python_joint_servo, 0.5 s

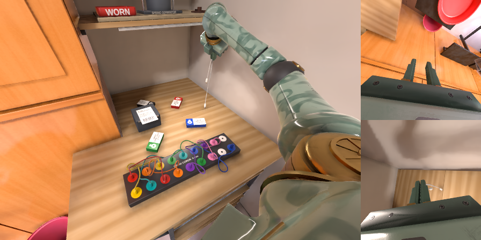R joints 95 65 -56 74 81 -117 -56, 576 -639 290, 32 -57 -76, -94 -10 -32, 2. L joints 128 62 -85 123 127 -113 98, 487 267 322, 50 0 -87, -1 100 0, 26. Torso joints 252. Base. Head -42 41. Camera 166 -56 494, 56 -50 -66, -67 -74 0
right.servo_j([1.654, 1.139, -0.976, 1.287, 1.413, -2.039, -0.971])
right.gripper.move(0.002)
left.servo_j([2.233, 1.084, -1.482, 2.144, 2.216, -1.975, 1.714])
left.gripper.move(0.026)
torso.move(0.252)
base.move(0.000, 0.000, 0.000)
head.move(-0.733, 0.719)

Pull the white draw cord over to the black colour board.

right.servo_j([1.572, 1.354, -1.024, 1.668, 1.721, -2.368, -0.513])
right.gripper.move(0.000)
left.servo_j([2.232, 1.083, -1.482, 2.143, 2.215, -1.975, 1.713])
